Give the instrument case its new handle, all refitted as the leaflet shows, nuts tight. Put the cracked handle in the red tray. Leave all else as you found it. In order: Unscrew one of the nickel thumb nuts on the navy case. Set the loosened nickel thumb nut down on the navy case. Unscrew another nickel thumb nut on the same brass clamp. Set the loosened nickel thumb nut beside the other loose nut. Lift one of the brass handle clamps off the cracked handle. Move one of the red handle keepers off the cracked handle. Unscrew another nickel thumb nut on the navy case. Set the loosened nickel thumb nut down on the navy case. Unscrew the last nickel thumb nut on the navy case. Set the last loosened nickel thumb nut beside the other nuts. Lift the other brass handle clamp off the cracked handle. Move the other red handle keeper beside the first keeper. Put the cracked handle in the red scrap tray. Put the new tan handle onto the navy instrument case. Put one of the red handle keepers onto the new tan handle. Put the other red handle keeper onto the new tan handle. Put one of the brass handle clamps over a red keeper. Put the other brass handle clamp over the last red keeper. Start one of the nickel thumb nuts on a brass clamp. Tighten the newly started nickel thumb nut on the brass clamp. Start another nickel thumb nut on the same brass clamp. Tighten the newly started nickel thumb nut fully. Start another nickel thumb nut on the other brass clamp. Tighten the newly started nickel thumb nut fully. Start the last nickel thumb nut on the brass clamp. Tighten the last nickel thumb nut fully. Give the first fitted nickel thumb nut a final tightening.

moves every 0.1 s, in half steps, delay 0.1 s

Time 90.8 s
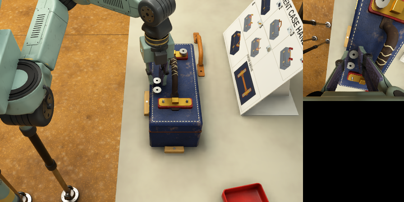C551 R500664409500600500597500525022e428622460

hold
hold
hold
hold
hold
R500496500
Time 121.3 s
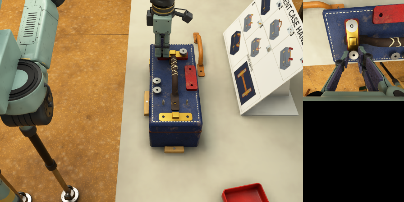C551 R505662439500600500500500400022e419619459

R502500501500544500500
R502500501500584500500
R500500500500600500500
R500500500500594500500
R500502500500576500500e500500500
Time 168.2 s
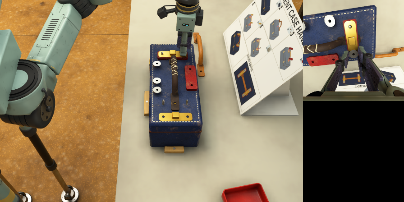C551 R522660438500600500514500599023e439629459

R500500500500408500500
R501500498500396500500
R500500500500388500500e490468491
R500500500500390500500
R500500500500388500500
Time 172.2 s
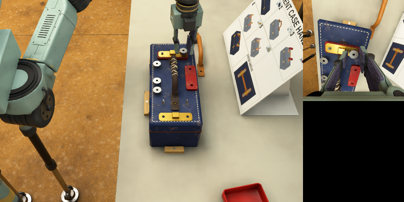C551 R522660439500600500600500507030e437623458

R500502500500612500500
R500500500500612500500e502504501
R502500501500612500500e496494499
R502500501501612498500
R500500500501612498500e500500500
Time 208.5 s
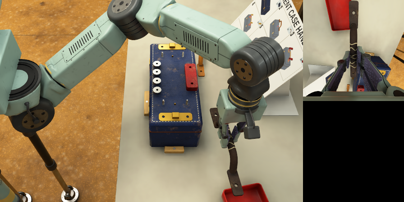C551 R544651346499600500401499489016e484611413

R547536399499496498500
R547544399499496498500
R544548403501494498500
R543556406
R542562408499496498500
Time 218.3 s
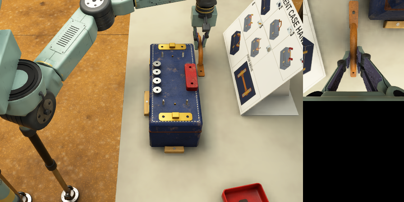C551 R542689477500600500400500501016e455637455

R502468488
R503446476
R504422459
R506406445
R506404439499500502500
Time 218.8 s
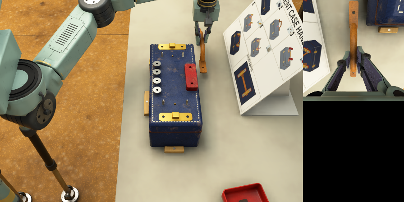C551 R543678472501600500400501501016e455632453

R503404436
R490412428
R478420420
R463438414
R452456410
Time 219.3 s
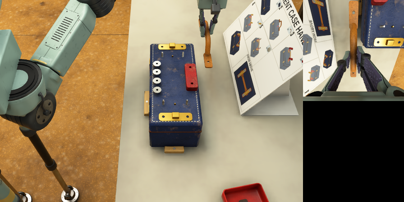C551 R541654453500600501400500501016e455619449

R440472407e447468509
R432486408
R427494409
R427502409
R433510417e471516519
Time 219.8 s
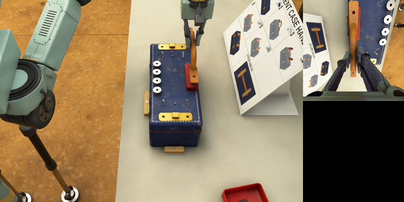C551 R526647429500600501400500501016e442611451

R445520433e484528520
R467528459
R483530480
R493520494
hold
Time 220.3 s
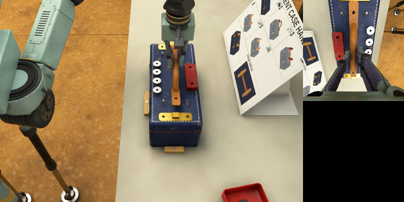C551 R514652414500600500400500501016e437615454

hold
R500500500
hold
R500506500
R501510498
R501512498
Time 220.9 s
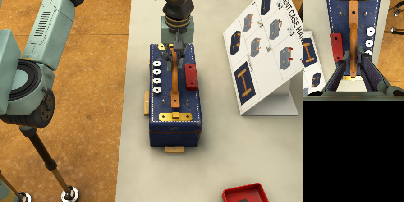C551 R513654414500600500400500501016e436615454

R500510500
R499510502
R502512501
R500510500
R501504498
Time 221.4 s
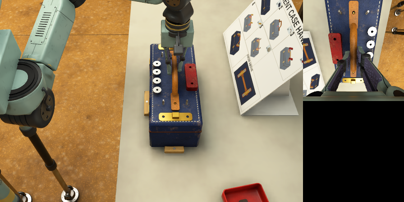C551 R514657414500600500400500500016e436617455

hold
hold
R500502500500500500520
hold
hold
hold
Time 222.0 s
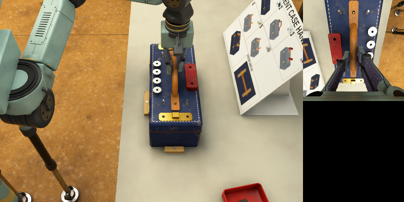C551 R514657414500600500400500500021e436617455

hold
hold
R501498498
R500490500
R500480500
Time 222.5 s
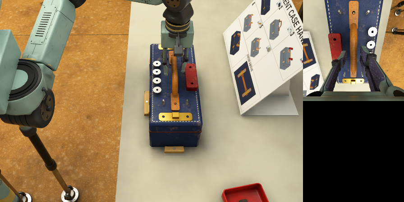C551 R514657414500600500400500500036e436617455

R500468500
R505464504500500500507
R517470512
R534480521
R549492531
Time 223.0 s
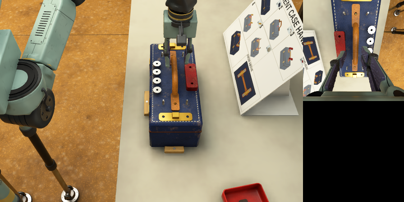C551 R516649415500600500400500500043e438614453

R554510535
R544534528
R528546517
R512542508
R505528504
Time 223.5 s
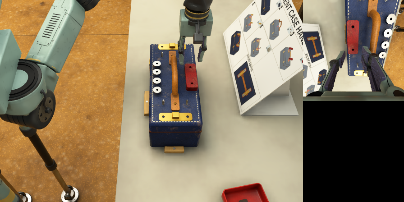C551 R527655422499600500400499500043e445617452

R502514501
R500504500
hold
hold
R498506499
R498514499
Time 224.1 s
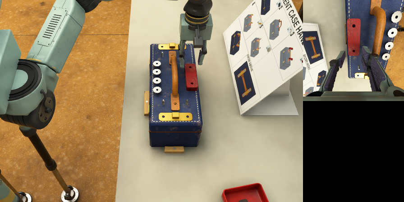C551 R527658422500600500400500500043e445619453

R498520499500498500500
R500520500
R500516500
R500510500
hold
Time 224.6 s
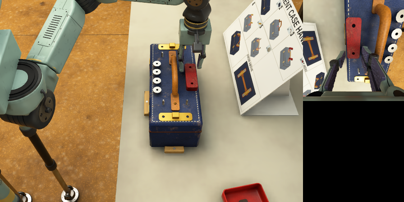C551 R527662422500600500400500500043e445621454

hold
R500500500500500500486
hold
hold
hold
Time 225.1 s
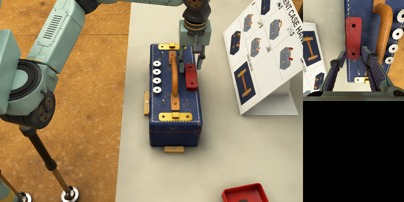C551 R527663422500600500400500500037e445621454

hold
hold
hold
hold
R500496500
R500490500
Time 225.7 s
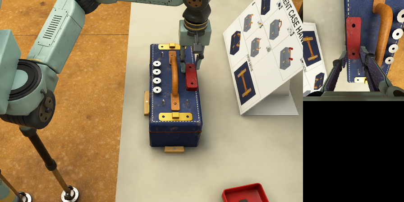C551 R527663422500600500400500500031e445621454

R499470502500506500500
R499450504500514500500
R497440510500530500500
R497446518500550500500
R494462527500574500500
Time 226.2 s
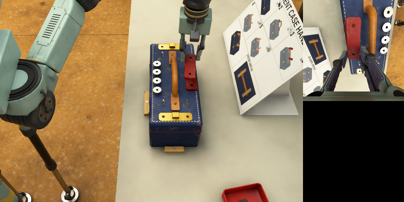C551 R526652424500600500401500516031e445618453

R492478533500592500500
R491492537500600500500e488506507
R491498537500602500500e484498506
R489504536500602500500e481504509
R492514533500594500500e481502509
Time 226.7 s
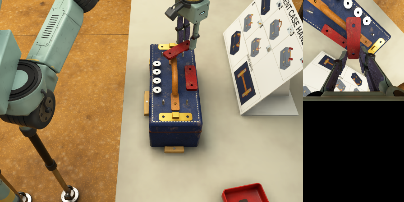C551 R524648433500600499447500585031e443620454

R493530529502580501500e482512511
R494542521502558501500e487526515
R497544511500534500500
R499534504500514500500
R500518500
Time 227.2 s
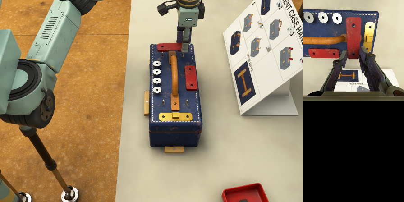C551 R522657438500600500500500600031e440625458

R500506500
hold
hold
R500502500
R500506500
R500510500
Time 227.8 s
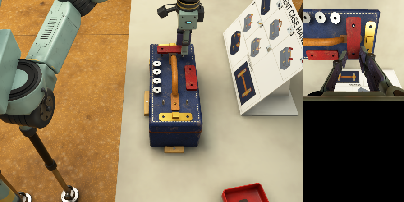C551 R522659438500600500500500600031e439626458

R502512501500502500500
R502512501
R501512498
R500510500
R500510500
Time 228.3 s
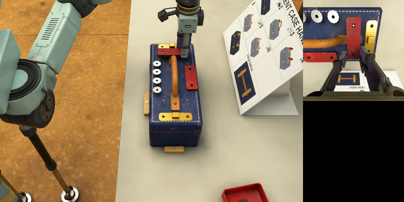C551 R523662438500600500501500600031e439628459

R500510500
R500512500
R500512500
R500510500
hold
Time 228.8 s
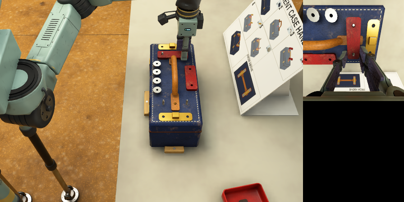C551 R523665438500600500501500600031e439630459

hold
R500500500500500500511
hold
hold
hold
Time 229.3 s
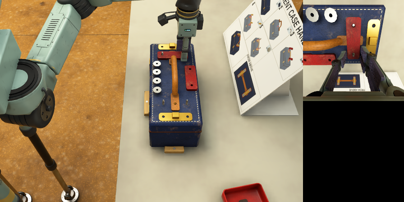C551 R523665438500600500501500600039e439630460

hold
R500496500
R500486500
R499464496500494500500
R501442490500486500500
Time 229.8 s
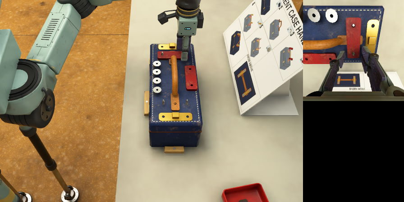C551 R523663438500600500501500600043e439629459

R504436474500466500500
R506442458500444500500
R507462443500426500500
R508478433500412500500
R508492431500406500500e508454473
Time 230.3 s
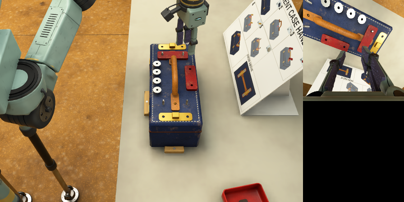C551 R524649428500600500455500589043e442619454

R509498430500406500500e512462474
R509502430498406499500e522484482
R508510431498406499500e530506490
R507528442498420499500e526514495
R506544458500440500500e515510498
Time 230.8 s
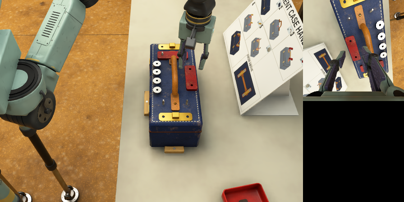C551 R526650409500600500403500524043e447612449

R504548474500464500500
R502540488500484500500
R499526496
hold
hold
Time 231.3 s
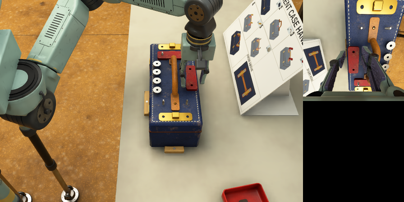C551 R527660404500600500400500501043e450614449

hold
R501506502
R501514502500498500500
R499520502
R500520500
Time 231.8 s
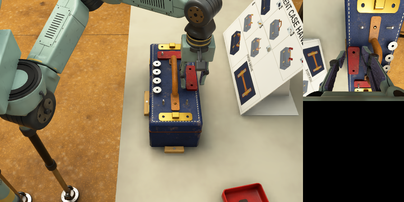C551 R527662405500600500400500500043e450615449

R500516500
R500510500
hold
hold
R500500500498500499486
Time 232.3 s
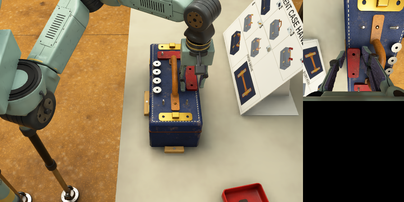C551 R527665405500600500400500500043e450617450

hold
R500500500500500500500
hold
hold
hold
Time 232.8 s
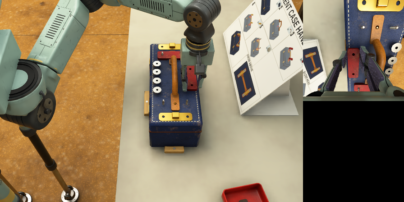C551 R527665405500600500400500500032e450617450

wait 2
R500496500
R500490500
R501468498500498500500
R499446496500492500500
R497436491500476500500e506484487
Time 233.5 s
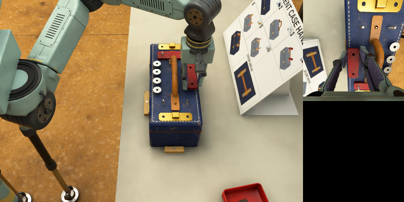C551 R527662405500600500400500499031e450616450

R494440486500456500500e508486488
R492454477500432500500e508486488
R491470468502414501500e510488488
R490488464500402500500e513498491
R490502464500400500500e512502495
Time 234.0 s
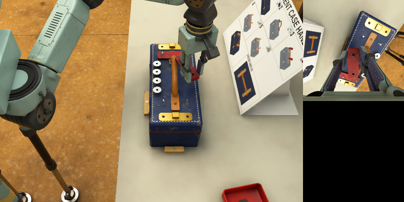C551 R525648400500600500412500452031e452611446

R490508466500400500500e508498494
R490512466500402500500e511504497
R491526468500414500500e509508498
R494540477500434500500e509516505
R496542486500460500500e512530510
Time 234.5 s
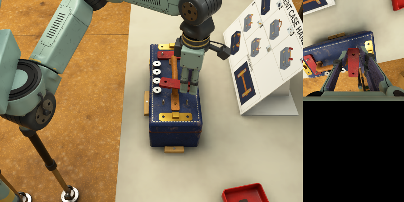C551 R523651390500600500480500402031e454612445

R497532495498482501500e511530512
R500520500
R500506500
hold
hold
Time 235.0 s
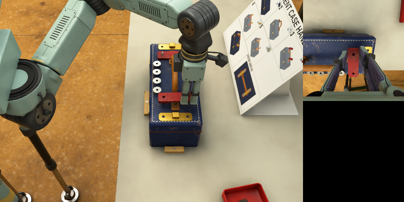C551 R522658389500600500500500400031e456617447

R500500500
R498504499
R498510499
R498512499
R500510500
R500510500
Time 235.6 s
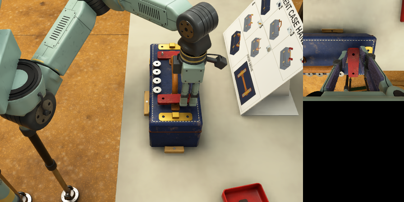C551 R522660388500600500499500400031e456618447

R500512500
R500512500
R500512500
R500512500
R500512500
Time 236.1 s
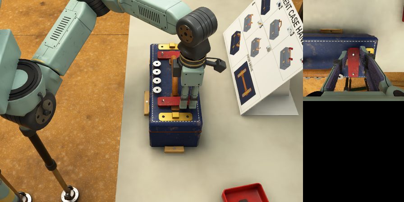C551 R522663388500600500499500400031e456619448

R500510500
R500506500
hold
R500502500501500498500
hold
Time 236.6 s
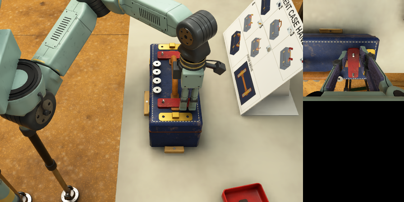C551 R522665388499600500499500400031e456620448

R500500500500500500500
hold
hold
hold
R500500500500500500512
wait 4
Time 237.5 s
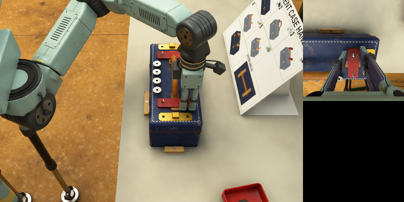C551 R522665388500600500499500400031e456620448

hold
hold
hold
hold
R500496500
R500490500500500500486
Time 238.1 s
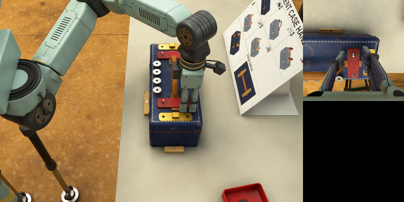C551 R522665388500600500499500400043e456620448

R499474498501492498500
R495458494501482498500
R491456489500458500500
R486470483499432502500e499480489
R484486478500412500500e507500496
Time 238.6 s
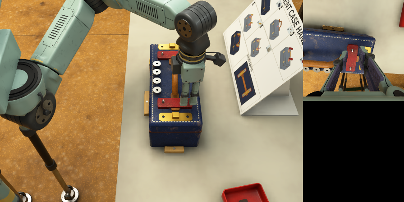C551 R521657387500600500515500401029e455614446

R482498476500402500500e505500497
R482500476500398500500e505500497
R481500473500400500500e509506497
R482504476500402500500e507502496
R484506478499408502500e505500497
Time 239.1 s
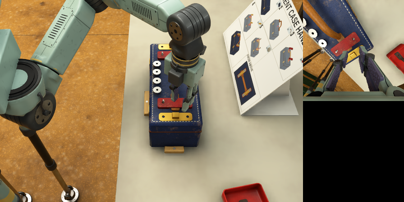C551 R516655381501600500586500448029e456614445

R488510484499432502500e508508500
R493518489500460500500e505510504
R497516495500482500500
R498508499
hold
